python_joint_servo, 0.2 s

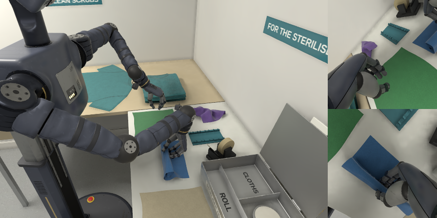R joints 52 -7 -62 53 49 -100 35, 452 57 893, -74 -21 -64, 61 18 -77, 7, tips 15 34 124, 21 55 125, 3 56 125, -13 58 121, -27 52 109. L joints 87 85 -125 135 21 -49 78, 385 317 963, 0 0 -100, -100 2 0, 17, tips 15 -31 124, 21 -62 125, 4 -63 125, -13 -63 121, -27 -65 109. Torso joints 813. Base. Camera 496 -663 1611, -6 83 -56, 100 6 -1
right.servo_j([0.905, -0.123, -1.087, 0.929, 0.858, -1.743, 0.619])
right.gripper.move(0.007)
right.move_thumb(0.015, 0.034, 0.124)
right.move_index(0.021, 0.055, 0.125)
right.move_middle(0.003, 0.056, 0.125)
right.move_ring(-0.013, 0.058, 0.121)
right.move_little(-0.027, 0.052, 0.109)
left.servo_j([1.525, 1.492, -2.180, 2.355, 0.361, -0.858, 1.357])
left.gripper.move(0.017)
left.move_thumb(0.015, -0.031, 0.124)
left.move_index(0.021, -0.062, 0.125)
left.move_middle(0.004, -0.063, 0.125)
left.move_ring(-0.013, -0.063, 0.121)
left.move_little(-0.027, -0.065, 0.109)
torso.move(0.813)
base.move(0.000, 0.000, 0.000)

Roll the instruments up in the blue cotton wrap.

right.servo_j([0.932, -0.135, -1.113, 0.884, 0.902, -1.739, 0.613])
right.gripper.move(0.000)
right.move_thumb(0.016, 0.046, 0.120)
right.move_index(0.021, 0.048, 0.123)
right.move_middle(0.004, 0.052, 0.124)
right.move_little(-0.028, 0.052, 0.109)
left.servo_j([1.527, 1.494, -2.178, 2.358, 0.364, -0.860, 1.355])
left.move_thumb(0.015, -0.032, 0.124)
left.move_index(0.021, -0.063, 0.125)
left.move_middle(0.004, -0.062, 0.125)
left.move_little(-0.028, -0.065, 0.109)
